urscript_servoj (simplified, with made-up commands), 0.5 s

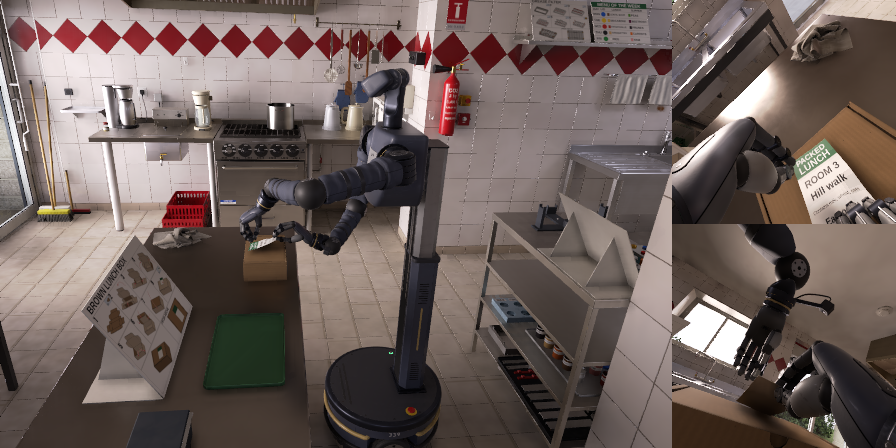R joints 7 11 -65 90 -104 -70 115, 474 18 998, 96 7 -28, 28 -13 95, 0, tips 15 44 123, 20 54 124, 4 55 125, -12 52 120, -27 53 109. L joints 83 27 -101 99 50 -65 75, 560 44 1014, -9 -1 -100, -98 15 9, 0, tips 15 -43 123, 22 -52 126, 4 -51 125, -13 -51 122, -28 -53 110. Torso joints 830. Base. Camera 461 1686 1740, -12 -92 -38, -99 11 3
right: servoj([0.1217, 0.1840, -1.1314, 1.5698, -1.8134, -1.2141, 2.0008])
right: rq_move(255)
right: set_thumb([0.015, 0.044, 0.123])
right: set_index([0.020, 0.054, 0.124])
right: set_middle([0.004, 0.055, 0.125])
right: set_ring([-0.012, 0.052, 0.120])
right: set_little([-0.027, 0.053, 0.109])
left: servoj([1.4481, 0.4763, -1.7618, 1.7231, 0.8752, -1.1262, 1.3171])
left: rq_move(255)
left: set_thumb([0.015, -0.043, 0.123])
left: set_index([0.022, -0.052, 0.126])
left: set_middle([0.004, -0.051, 0.125])
left: set_ring([-0.013, -0.051, 0.122])
left: set_little([-0.028, -0.053, 0.110])
set_torso([0.830])
set_base([0.000, 0.000, 0.0000])

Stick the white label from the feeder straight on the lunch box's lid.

right: servoj([0.0631, 0.1806, -1.0887, 1.6583, -1.6595, -1.1329, 1.8617])
right: set_thumb([0.018, 0.062, 0.115])
right: set_index([0.020, 0.038, 0.116])
right: set_middle([0.004, 0.047, 0.121])
left: servoj([1.4051, 0.3343, -1.7714, 1.5720, 0.9595, -1.2292, 1.4230])
left: set_thumb([0.015, -0.045, 0.123])
left: set_index([0.021, -0.050, 0.125])
set_torso([0.828])
set_base([0.000, 0.000, -0.0005])
